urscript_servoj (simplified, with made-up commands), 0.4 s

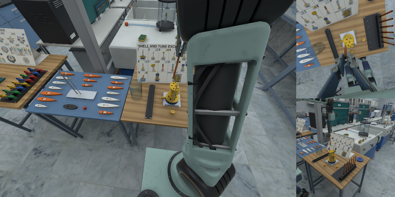R joints -44 22 -52 82 17 85 -8, 507 49 399, 0 0 -100, 0 -100 0, 8. Torso joints 378. Base. Camera -8 144 705, 58 7 -81, 12 -99 0
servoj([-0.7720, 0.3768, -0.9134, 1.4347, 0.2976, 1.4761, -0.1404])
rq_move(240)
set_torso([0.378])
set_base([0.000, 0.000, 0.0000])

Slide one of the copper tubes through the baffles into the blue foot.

servoj([-0.7755, 0.3916, -0.8919, 1.5466, 0.3048, 1.3533, -0.1506])
rq_move(255)
